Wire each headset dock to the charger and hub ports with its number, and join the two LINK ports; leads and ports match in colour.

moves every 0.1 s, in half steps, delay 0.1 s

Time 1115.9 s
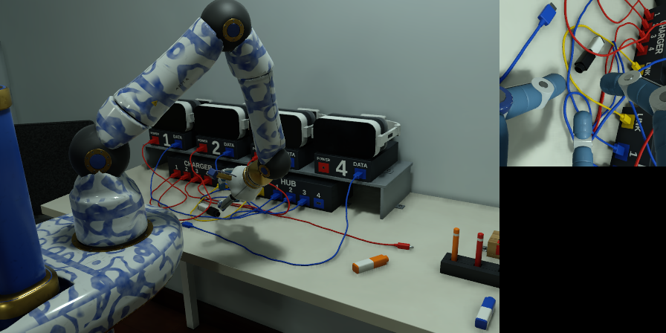C519 R474630562446557562547459578035t500475646i522513647m478513647e491519502

R440550510500466500500
R453552514500474500500
R468544515500482500500
R485522508
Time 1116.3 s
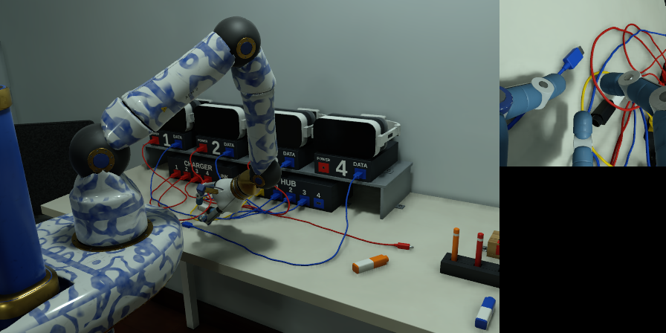C519 R462641564433557548528459587035t500475646i522513647m478513647e494529511

hold
hold
hold
R482500511501496498500
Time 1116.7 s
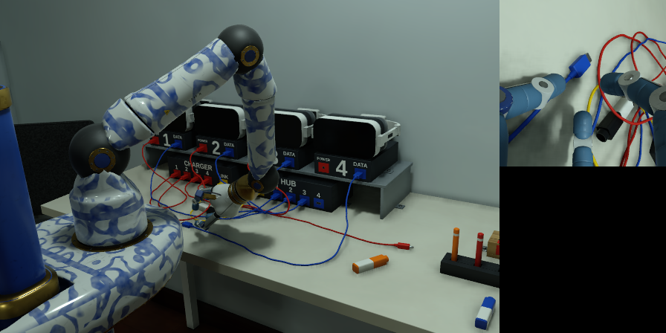C519 R461643565432557547526459587035t500475646i522513647m478513647e495529511

R462502521503490497500
R454506525504490495500
R461512523503492497500e499512516
R471514518503494499500e505518512
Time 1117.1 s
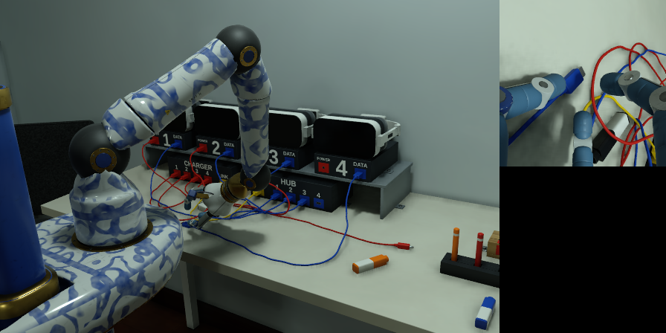C519 R453644569431558544520457588035t500475646i522513647m478513647e493531516

R482516511
R490512505
hold
hold
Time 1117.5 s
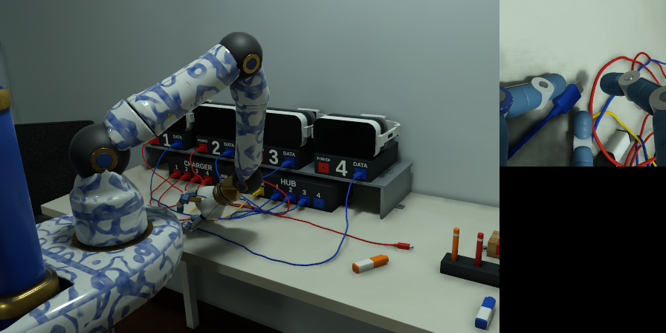C519 R449647571430557543518456588035t500475646i522513647m478513647e494533517

hold
hold
R502504501
R502508501
R500508500
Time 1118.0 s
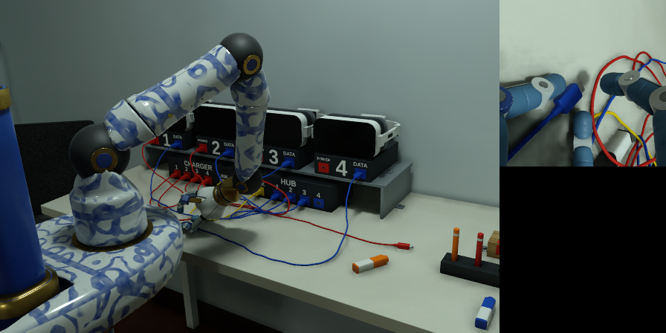C519 R450648571430558543518456588035t500475646i522513647m478513647e495534517

R498508499
R500508500
R500498500t500498501
hold
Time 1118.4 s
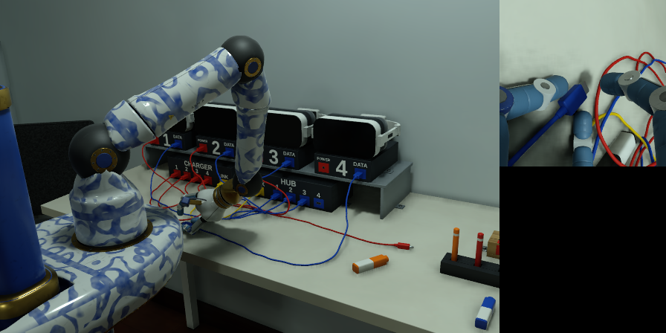C519 R450648571430558543518456588034t500477646i522513647m478513647e495534518

R499498502t500497502
Rt500498501
Rt500498501
hold
R500502500t500503500i497498500m503498500
R500506500t500509500i492495500m508496500
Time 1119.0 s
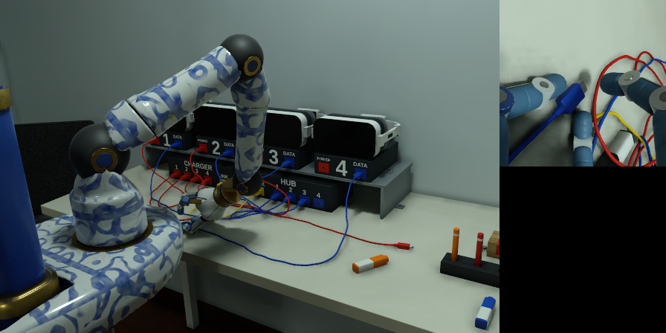C519 R450648571430558543518456588034t500476647i522512647m478512647e495534518

R500508500t500512500i489494500m510494500
R500508500t500502500i497499499m502499499
R500506500t500503498i494497497m506496497
R499506502t500505496i491495494m510492493
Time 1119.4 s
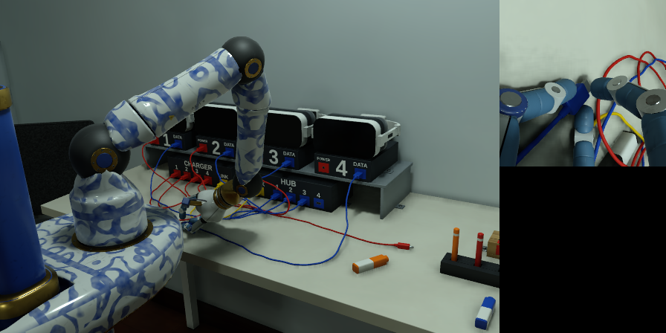C519 R449649571430557543518456588018t500485646i514508646m484511646e495536518

R502506501t500508496i488493493m514490492
Rt500507497m512490493
R502502501i495497498
R501496503i499499500m509488494
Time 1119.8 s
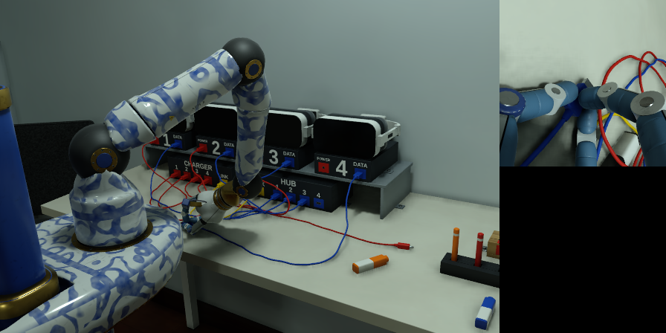C519 R449650571430557543518456588007t500487644i503502640m488512645e495536518

R500490500m508487494
R498482499t500505498i502501501m505489496
R500480500t500503499i506503503m500491498
R500488500t500503499i507504504m499492499
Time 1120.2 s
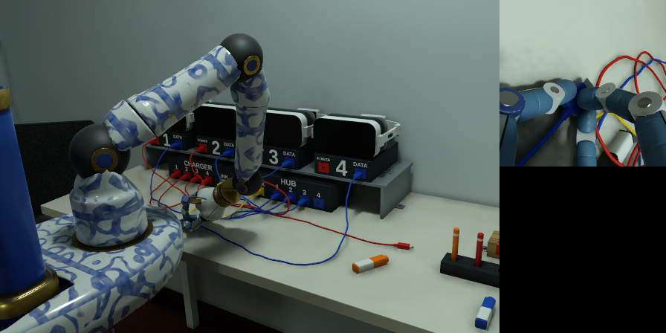C519 R449647571431558543518456588009t500484646i505502641m488510645e494533518

R500496500
Rm502494498
Rt500503498
R500494500500502500500t500504498i499500499m505494497
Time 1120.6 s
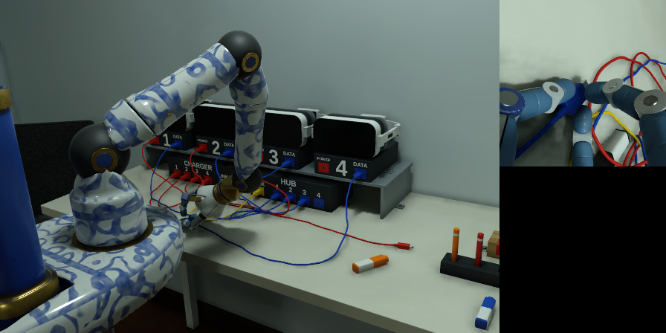C519 R449646571430558543518456588014t500484646i510505644m484508646e494532518

R503468499500504500500t500505498i498499499m506494497
R507446498500510500500t500506498i497499499m507493497
R513444498499522502500m507493496
R522456497499532502500e496462448
